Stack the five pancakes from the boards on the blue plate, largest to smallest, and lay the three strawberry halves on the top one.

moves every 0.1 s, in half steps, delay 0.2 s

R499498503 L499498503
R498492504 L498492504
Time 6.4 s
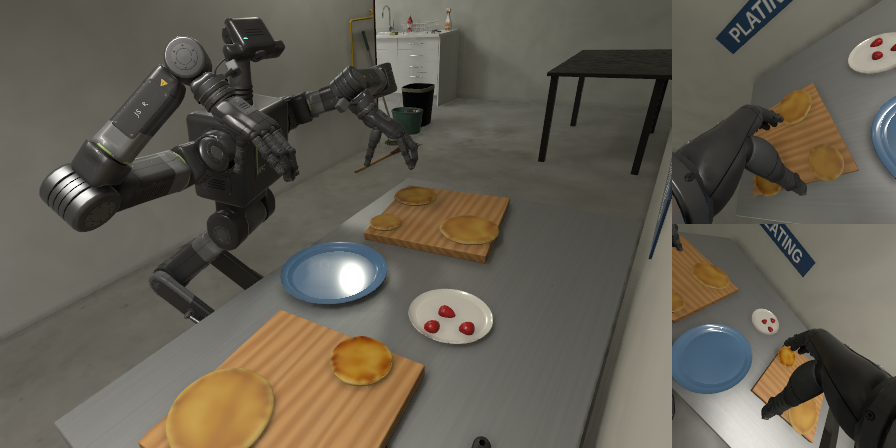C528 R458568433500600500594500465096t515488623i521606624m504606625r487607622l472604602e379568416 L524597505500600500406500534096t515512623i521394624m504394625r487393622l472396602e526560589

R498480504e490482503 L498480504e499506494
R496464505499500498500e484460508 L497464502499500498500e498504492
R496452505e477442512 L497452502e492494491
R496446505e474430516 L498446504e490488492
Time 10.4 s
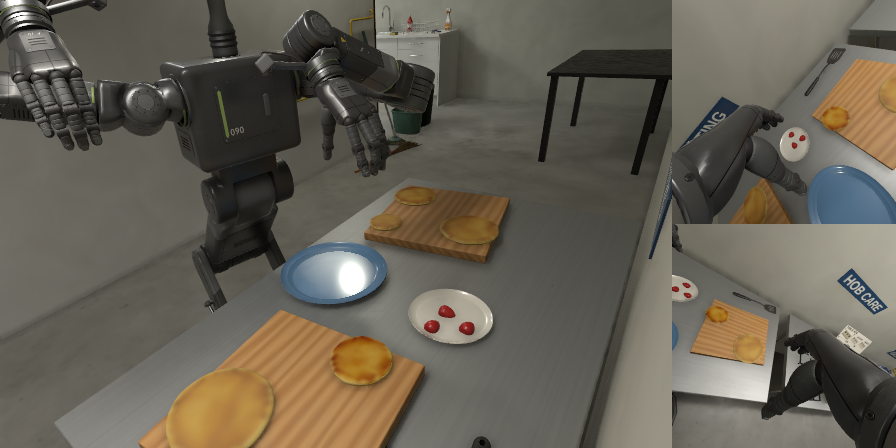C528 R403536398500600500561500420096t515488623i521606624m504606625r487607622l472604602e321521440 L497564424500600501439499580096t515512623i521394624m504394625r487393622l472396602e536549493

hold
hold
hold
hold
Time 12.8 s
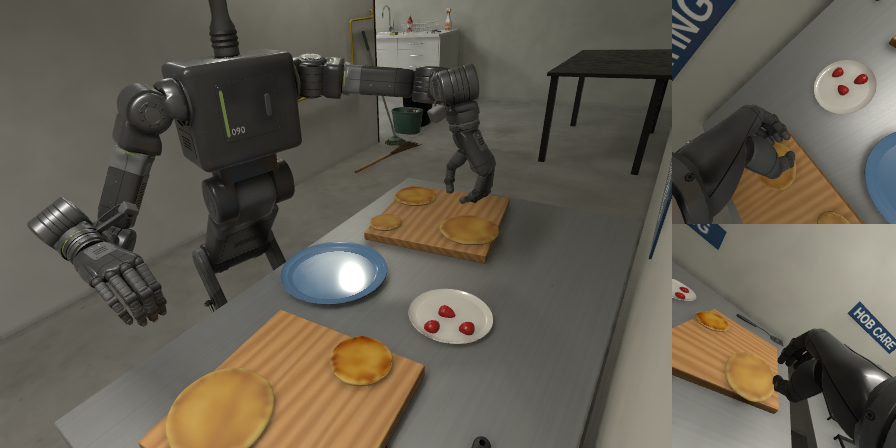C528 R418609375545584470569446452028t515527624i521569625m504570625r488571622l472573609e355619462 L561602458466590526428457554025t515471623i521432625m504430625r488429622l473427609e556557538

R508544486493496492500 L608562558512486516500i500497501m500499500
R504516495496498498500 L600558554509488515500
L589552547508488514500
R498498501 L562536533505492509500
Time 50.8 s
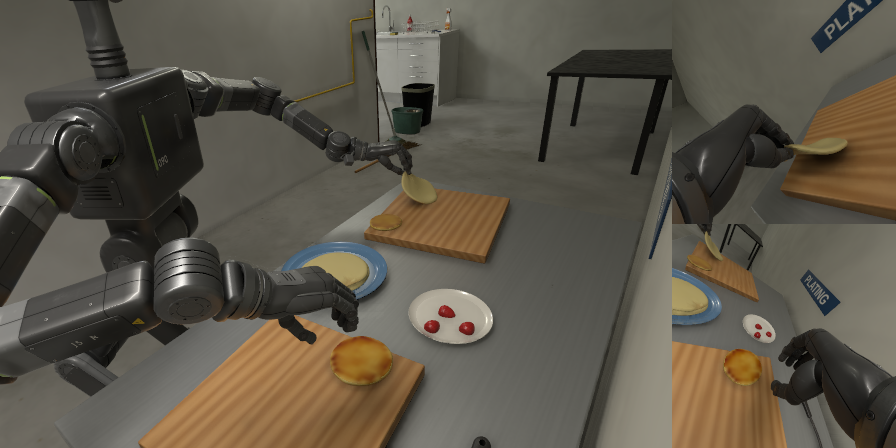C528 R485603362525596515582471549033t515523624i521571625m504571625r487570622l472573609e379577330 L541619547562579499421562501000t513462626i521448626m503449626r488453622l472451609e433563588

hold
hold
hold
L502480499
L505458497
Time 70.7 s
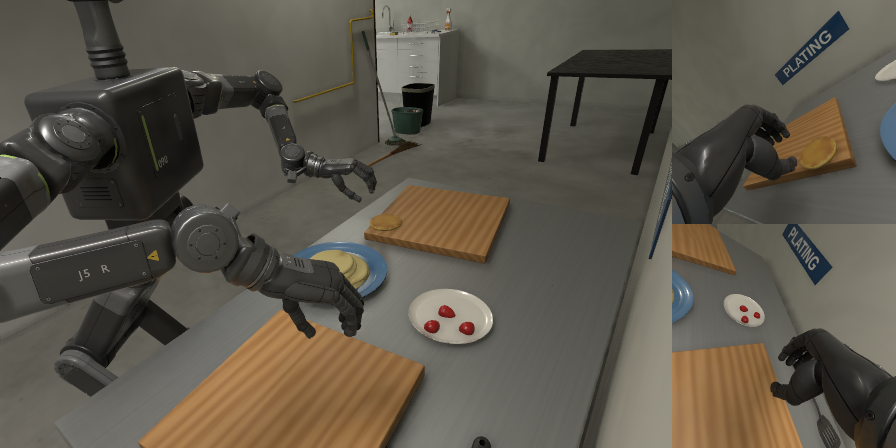C528 R486603363514599503596486522036t514521624i521572626m504572626r487572622l473575610e385555324 L507620512560579486423561519032t515477625i521430625m504429625r487429621l472428609e434560588

hold
hold
L505516497
L512538493
L517556490
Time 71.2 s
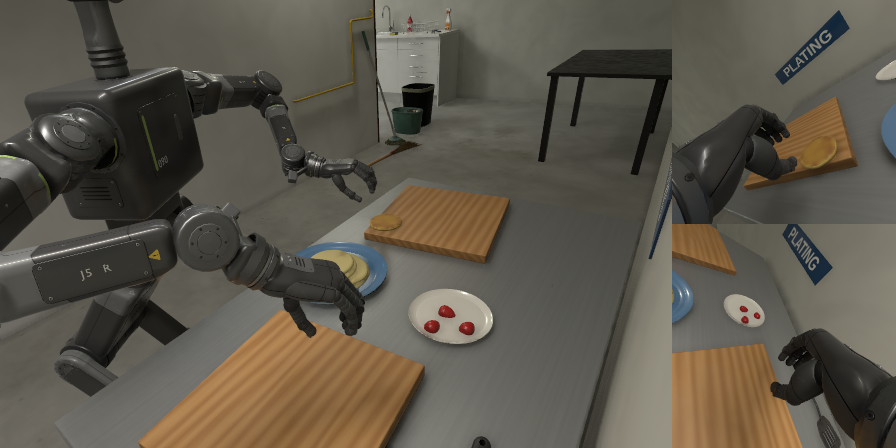C528 R486603364514599503596486522036t514521624i521572626m504572626r487572622l473575610e385555324 L507621512560579486423561519032t515477625i521430625m504429625r487429621l472428609e434560588

L517564490
L515560491e528530473
L513544494e523520479
L515528493
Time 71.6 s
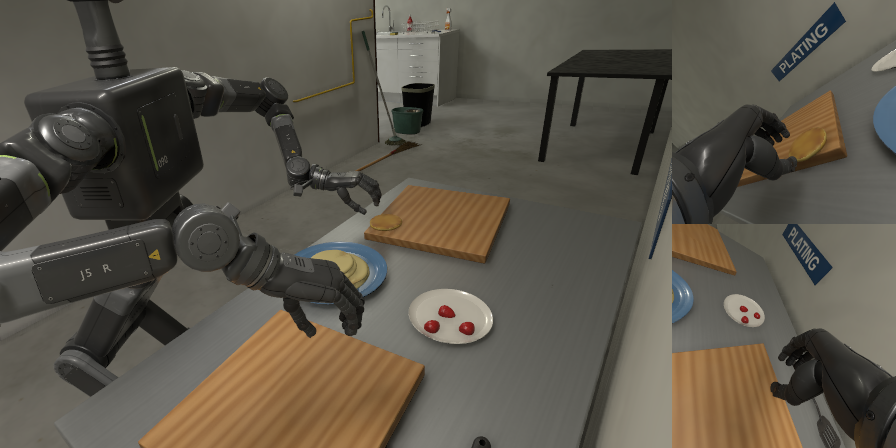C528 R486603364514599503596486522036t514521624i521572626m504572626r487572622l473575610e385555324 L510633510560579486423561519032t515477625i521430625m504429625r487429621l472428609e440567583

L519512489t500498500i500501500r500501500l500501500
L515502491t500497500r500503500l500502500
L505500497r500505500l500505500
L497500502
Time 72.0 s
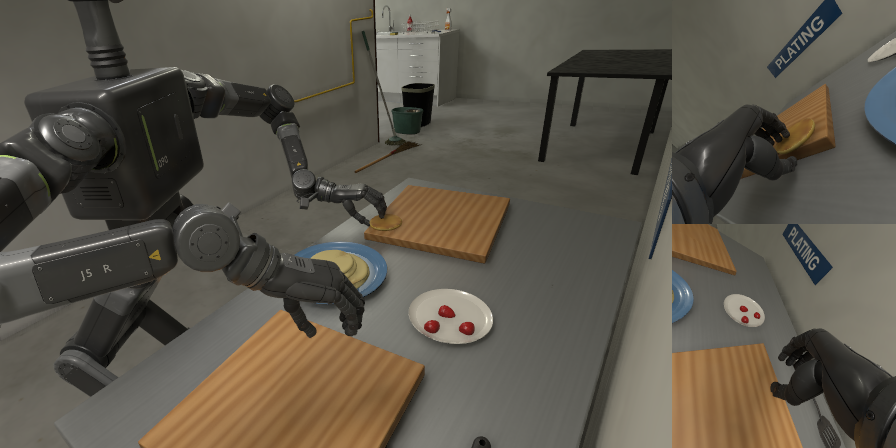C528 R486603364514599503596486522036t514521624i521572626m504572626r487572622l473575610e385555324 L514639508560579486423561519031t515476625i521430625m504429625r487430621l472428609e444570579

L495498503r500503500
Lt501498499i500501500m500501500l500502500
L496496500r500501500
L494494501t501500500m500500501
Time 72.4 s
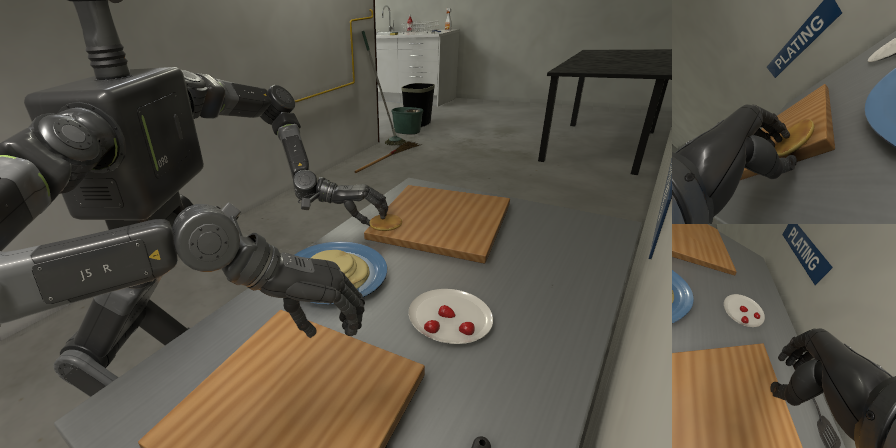C528 R486603364514599503596486522036t514521624i521572626m504572626r487572622l473575610e385555324 L513639508560579486423561519029t515474625i521431625m504429625r487435621l472432609e443570580

L495494503t500496500i500505500m500505500r500505500l500506500
L498492501t500490500i500511500m500510500
L500492500t500491500m500512500r500505500l500506500
L500494500t500499500i500501500m501500500r500502500l500501500
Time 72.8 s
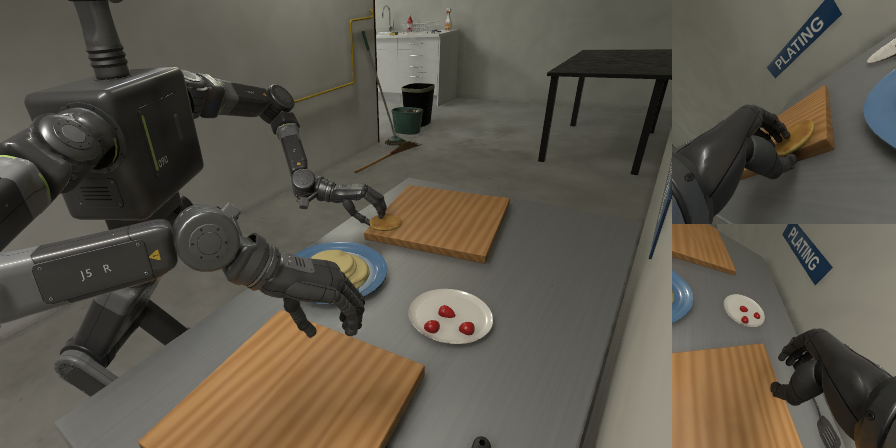C528 R486603364514599503596486522036t514521624i521572626m504572626r487572622l473575610e385555324 L512638508560579486423561519023t515471624i521434625m504432625r487438622l472437610e443569580

L500496500t500498500i500500499m501500500r500504500l500503500
Lt500498500i500501500r500505500l500503500
Li500502500m500502500r500504500
hold
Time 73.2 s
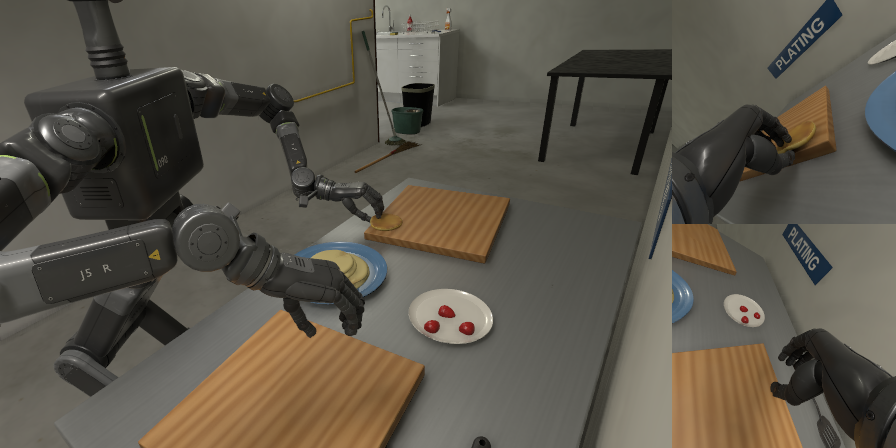C528 R486603364514599503596486522036t514521624i521572626m504572626r487572622l473575610e385555324 L512637508560579486423561519013t515467624i521440625m504438625r487442622l472441610e442569581

Ll500501500
Lt500498500i500501500m500501500
Lt500498499
Lm500501500r500501500l500501500
Lt500498500i500501500m500501500
Lt500498500
L503490498500502500500t501496499i500502499m500501499
L509476495i500503499m500502499r500501500l501501500
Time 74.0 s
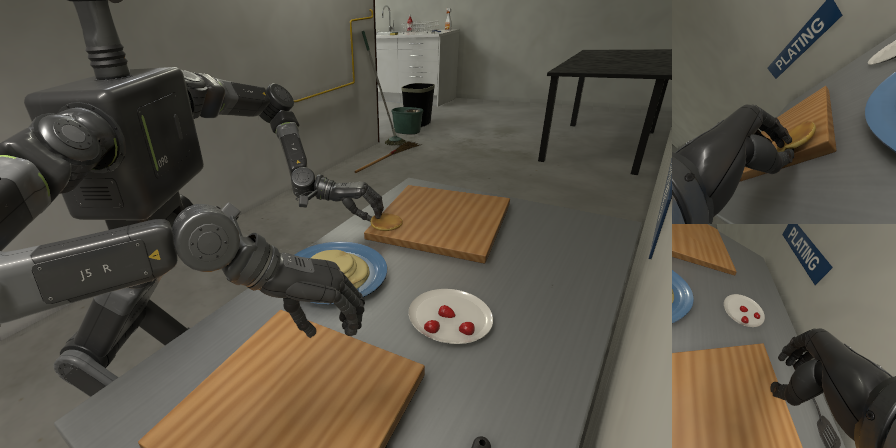C528 R486603364514599503596486522036t514521624i521572626m504572626r487572622l473575610e385555324 L512637508560579486423561519008t515464624i521442626m504440625r487446622l472444610e442569581

L515460493t501495499
L518448491
L518446491e505474504
L514452492e507474503
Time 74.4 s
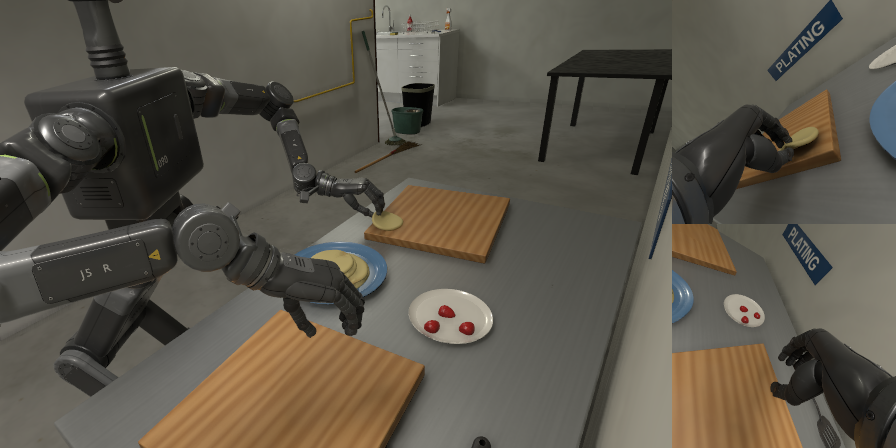C528 R486603364514599503596486522036t514521624i521572626m504572626r487572622l473575610e385555324 L514631507560579485423561520004t515461624i521444625m504442625r487447622l473445610e442566582

L509468495
hold
L500498500499500498500
hold
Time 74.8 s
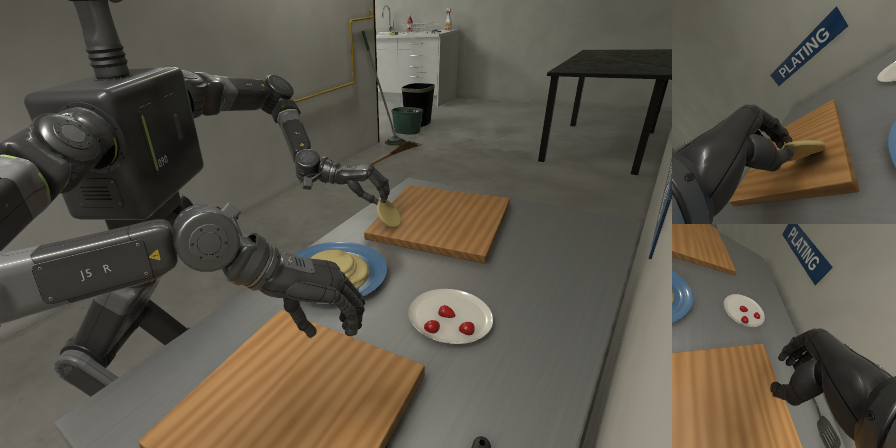C528 R486603363514599503596486522036t514521624i521572626m504572626r487572622l473575610e385555324 L517623505559579485423561520003t515461624i521444625m504442625r487447622l473445610e443562582

hold
hold
Rt500498500i499503500m500499499
Rt500490502i498513502m501487491r501492496l500497499
Rt500478501i496524501m501475474r502477483l503481493 L499498503
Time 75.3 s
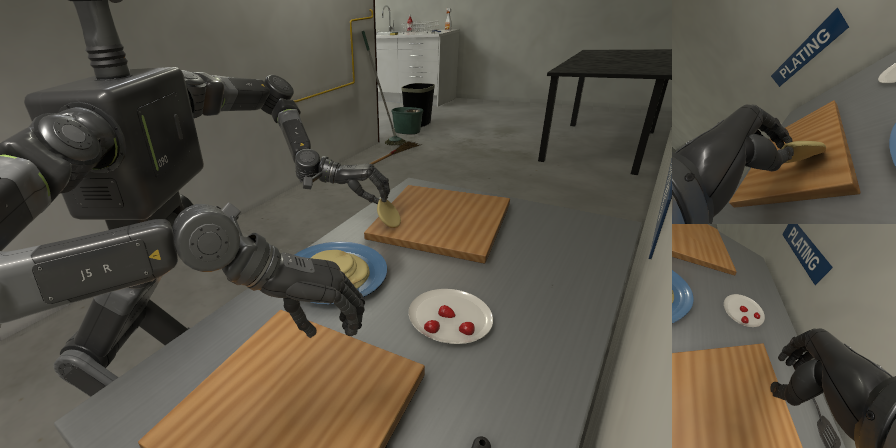C528 R486603364514599503596486522036t514521624i521572626m504572626r487572622l473575610e385555324 L517623505560579485424562519003t515460624i521444625m504442625r487447622l473445610e443563582

Rt501472499i496526499m502474462r502469463l506466475
Rt501477497i498520496m501487464r502479456l505469458
Ri498510497m501496476r501491467l502486461 L500498500
Ri498505498m501499491l500498477
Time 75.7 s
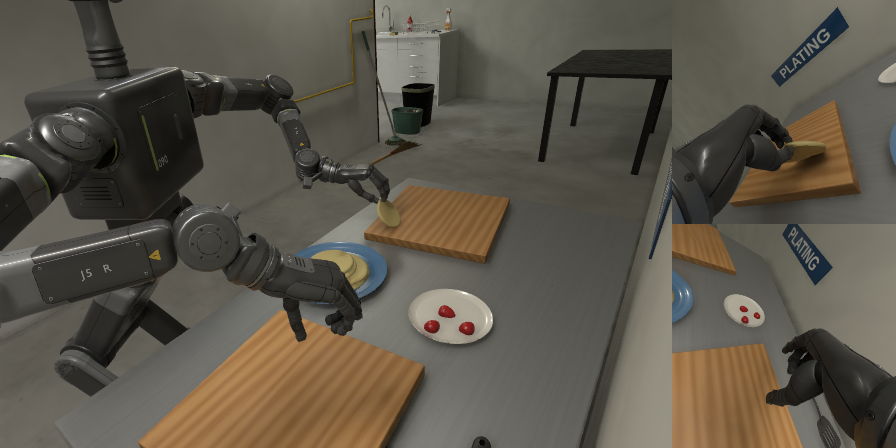C528 R486603364514599503596486522061t515496625i517599626m505544592r489543593l478546593e385555324 L517623506560579485424562519003t515460624i521444625m504442624r487447622l473445610e443563582

Rm500500495r500499493l501500493
Rt500501500i499499500r500501496l501500497
Rt500506501i500494501r500501497 L502486499
Rt500511501i500489501 L503468498
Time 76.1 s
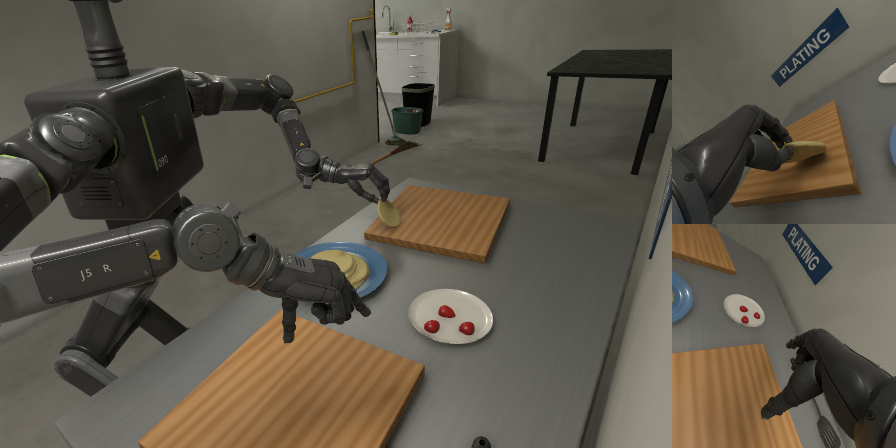C528 R486603364514599503596486522071t515488623i515604624m506543576r490539568l479538561e385555324 L517623506560579485424562519002t515460624i521444625m504442624r487447622l473445610e443563582

Rt500513500i500491500 L502444487501504502500
Rt500513495i500494498 L498428473501510502500
Rt500512489i500493490 L484438451501518502500e509470499
Rt500512484i500489483 L468466428500526504500
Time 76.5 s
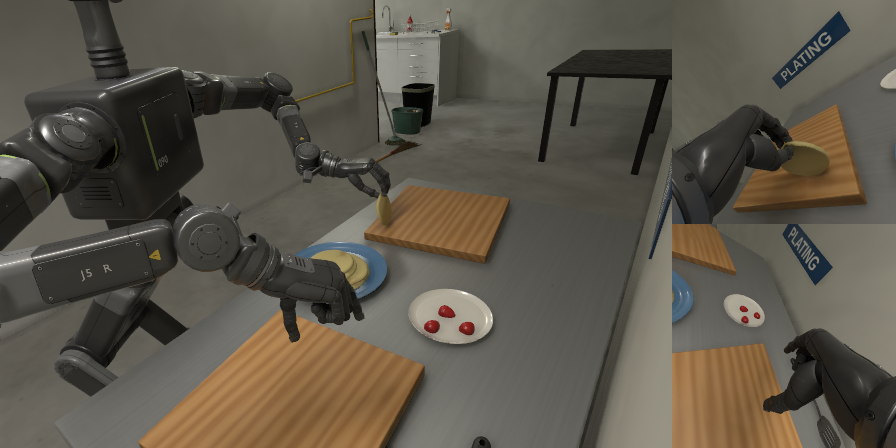C528 R486603364514599503596486522051t515501624i515591626m506544574r490540566l479539560e385555324 L517614504559579484424561521002t515460624i521444625m504442624r487447622l473445610e442558584

Rt501510487i501490484 L456488408501532506500
Ri501490491 L448496391502538508500
Ri501497497 L442498381504542507500e555496455
Rt500504499i500496499 L440498378504544507500e562492444
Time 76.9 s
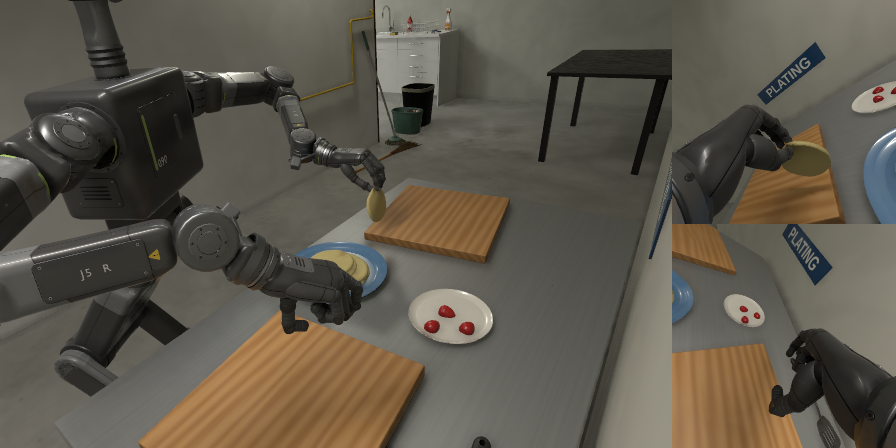C528 R486603364514599503596486522030t516516608i516578609m506544574r490540566l479539560e385555324 L510608486552581474428558537002t515460624i521444625m504442624r487447622l473445610e449557579

Rt500502500i500499500m500500499r500500499l500500499 L443498383506542506500e561492439
Rt499500500m501500500l500501500 L443498387506542506500e558492434
Rt500499500m501500500 L450500402503536505500e552488436
Rt500500499i500499500m500500499l500500499 L459504422503528505500
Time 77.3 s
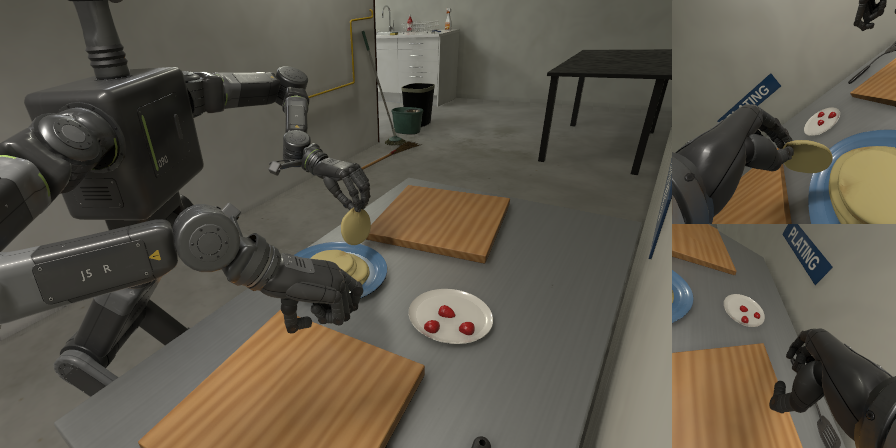C528 R486603363514599503596486522024t516520606i516573607m506544574r490540566l479539559e385555324 L496608460538585463441553561002t515460624i521444625m504442624r487447622l473445610e462555566

Rt501502500m499500500l500499500 L468512459502520503500
R499498503t500501500m499500500 L475524497501512502500
Rm500500499r500501499l500500499 L476542538500506500500
Rt500499500m500500501r500500501l500501500 L474556565
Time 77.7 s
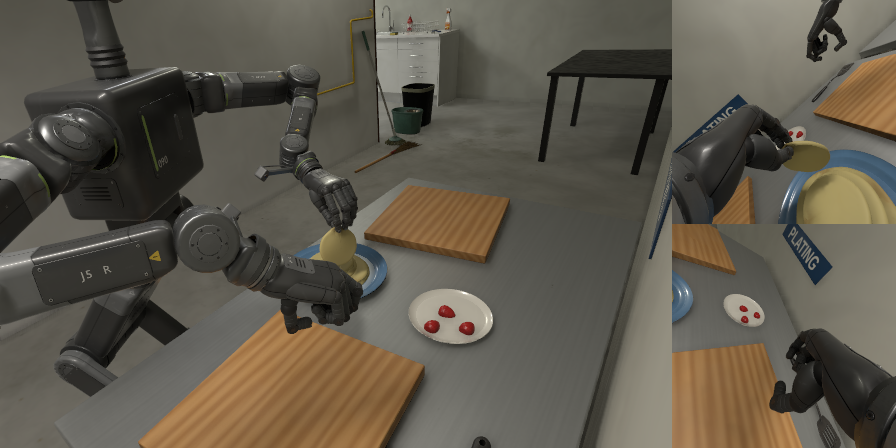C528 R487603363514599503596486522023t517520606i517573608m506544574r490540566l479539559e385555324 L488610445527587459452550572002t515460624i521444625m504442624r487447622l473445610e467556559

Ri500499500m500500501r500500501 L475564571
Rm500500499r500500499l501500500 L477568566e444544550
Rt500501500 L482558548e458532535
Ri500501500m500500501r500500501l500500501 L490540530
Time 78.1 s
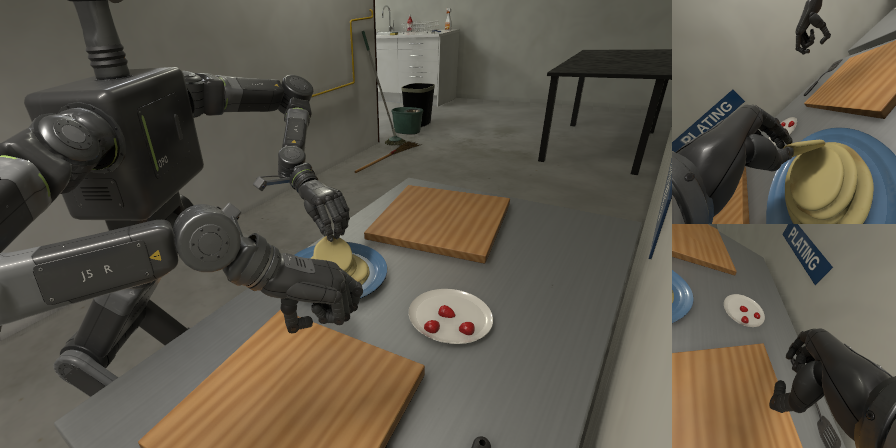C528 R487603364514599503596486522024t517520606i517572608m506544574r490540566l478539559e385555324 L483623458527587458453550573002t515460624i521444625m504442624r487447622l473445610e456565570

Rt500502500i500501500m500500501r500500501l500500501 L496522516t500500499i500501500r500499500l499499500
Rt500501500m500500501 L499508510t500503500i500498500m500498500r500495500l499495500
Lt500506501i500496501m500497501r500492500l500494500
Lt500506501i500495500r500492500l500494500
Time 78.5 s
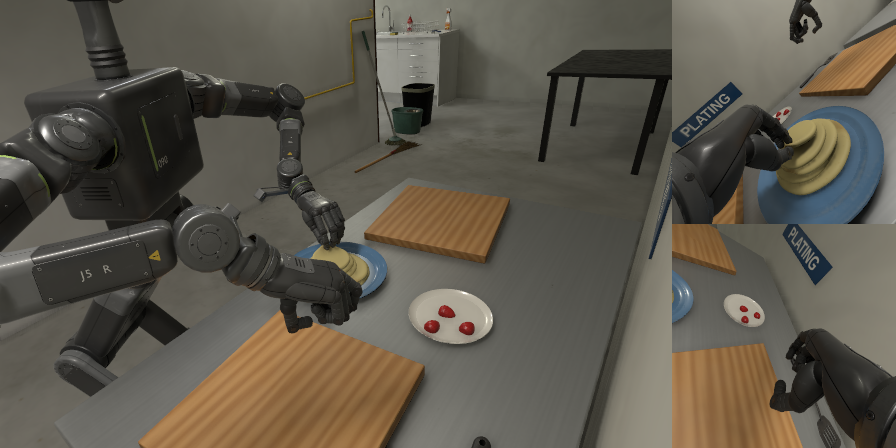C528 R486603363514599503596486522022t516521606i517573608m506544574r490540566l479539560e385555324 L481631464527587458453550573003t515461623i521444625m504442624r487447622l472445609e451569574

Ll500495500
Lr500498500
hold
Lt500501500m500499500l500499500
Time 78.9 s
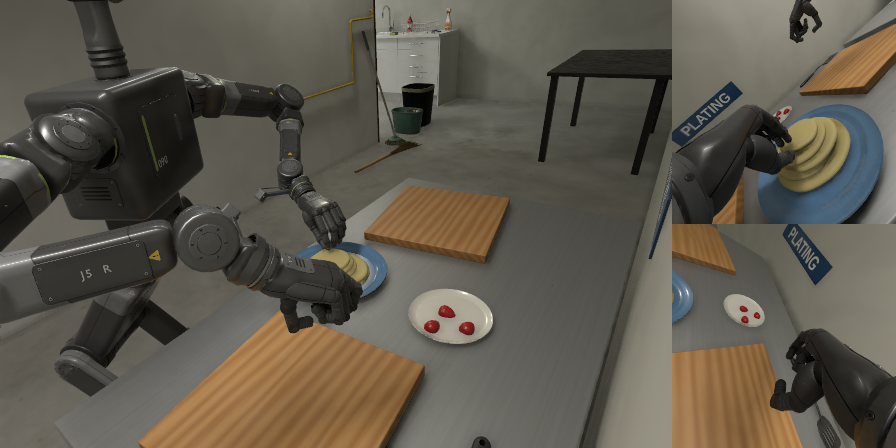C528 R486603363514599503596486522022t516521606i517573608m506544574r490540566l479539560e385555324 L481631464527587458453550573013t515467624i521439625m504439625r487438622l472437609e451569574

R507502508500506500500 L499498505t500503500i500498500m500497500r500498500l500497500
R517510516498512501500 L497498511
R533522531499524503500 L494488520r500498500
R551536546499536505500 L491474531t500501500i500499500
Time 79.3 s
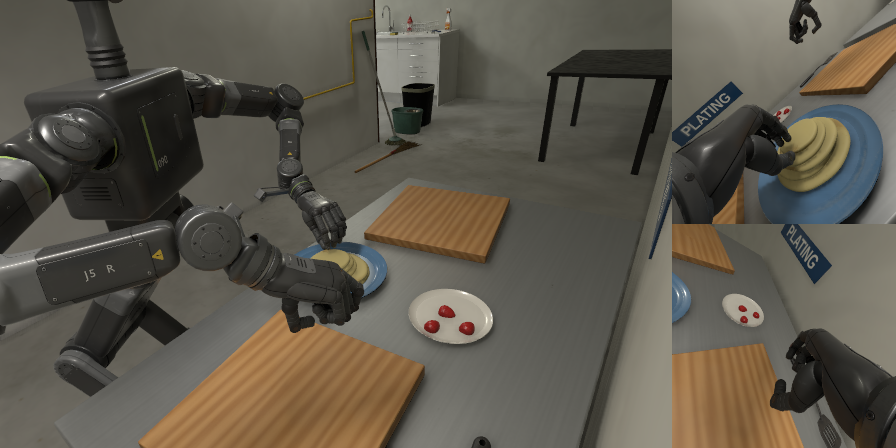C528 R488604365514599502597486518022t516521606i517573608m506544574r490540566l479539560e388558324 L480630465527587458453550573017t515469624i521437625m504437625r487437622l472434610e451568574

R569546559500548507500e609600548 L497452553t500506500i500494500m500494500r500494500l500494500
R578550567500558507500e625600571 L508430575t500507500i500493500m500493500r500493500
R578548570499558505500 L521422588501494502500
R570544565500552504500 L529426595502488503500r500498500
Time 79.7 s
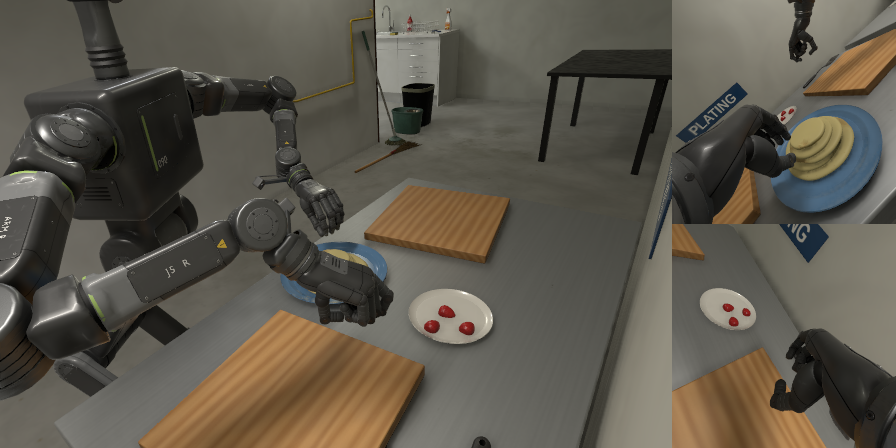C528 R501614376508600499598492485022t516521606i517573608m506544574r490540566l479539560e409578334 L480621475527587458453550573027t515474624i521432625m504432625r487431622l472429610e442559584

R563542558500548504500 L538432597504484502500
R561542554500546504500 L540444593504478502500
R560540553500546504500 L542458589504474502500e431482525
R560542553502546503500 L547472593505470504500e434500519
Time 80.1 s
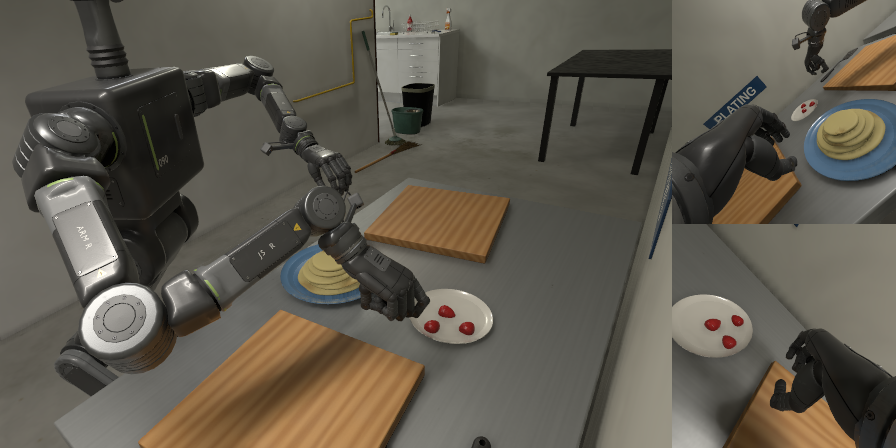C528 R516623389504600498587496450022t516521606i517573608m506544574r490540566l479539560e430590354 L488607496530588464444547568032t515477624i521430625m504429625r487429622l472428610e425546593

R562544551502546503500 L553484603503466505500e441510515
R553536545502540503500 L555492609505464504500
R535524530503526501500 L552498604506466506500
R518512515502514499500 L541496583503472505500
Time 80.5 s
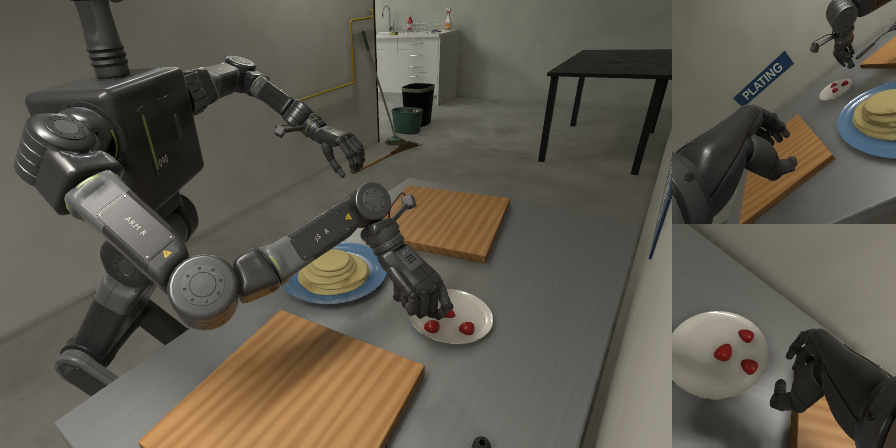C528 R528632400499600499566500425022t516521606i517573608m506544574r490540566l479539560e445592376 L499603519535590474427544553032t515477624i521430625m504429625r487429622l472428610e412548597

L525496553502480503500
L513496525503490501500
L503498510
hold
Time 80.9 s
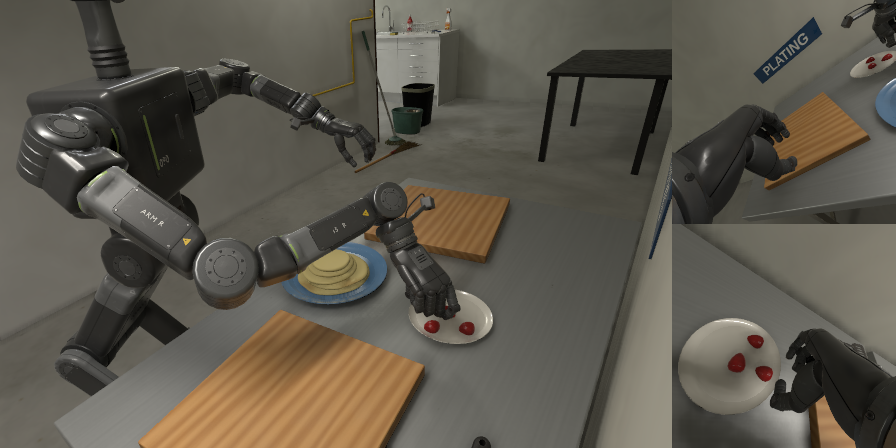C528 R531634402500600500561500421022t516521606i517573608m506544574r490540566l479539560e447592381 L506603532536591481419541542032t515477624i521430625m504429625r487429622l472428610e410548597

hold
hold
L498496497
hold
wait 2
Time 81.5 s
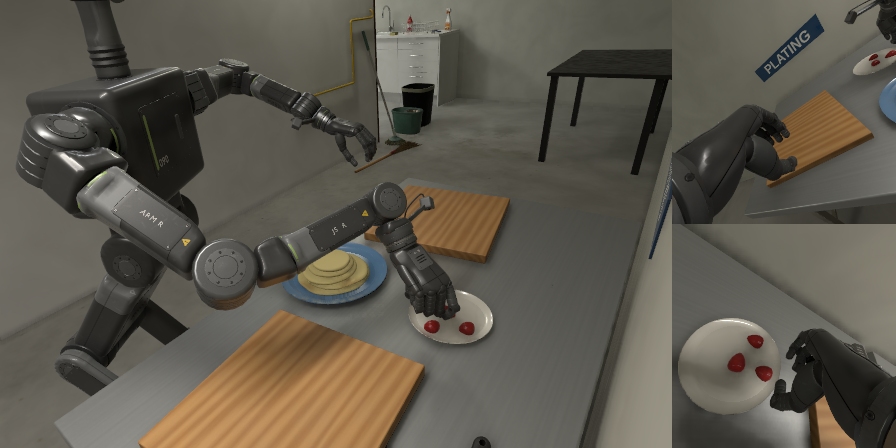C528 R531634402500600500561500421022t516521606i517573608m506544574r490540566l479539560e447592381 L506603533536591481419541542032t515477624i521430625m504429625r487429622l472428610e409548597

hold
hold
R498498497 L498498497
L497498495
R498498497
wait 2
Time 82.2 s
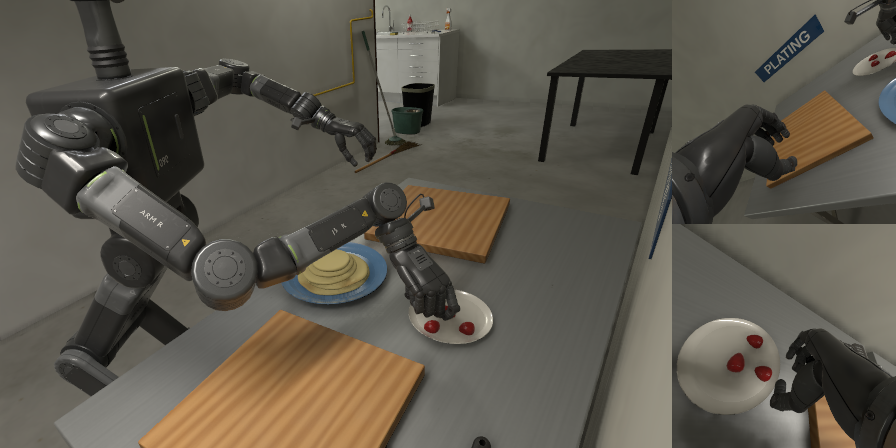C528 R531634401500600500561500421022t516521606i517573608m506544574r490540566l479539560e447592381 L506603532536591481419541542032t515477624i521430625m504429625r487429622l472428610e409548597

R501520502
R503542505
R503548505
R504538502
R503530501
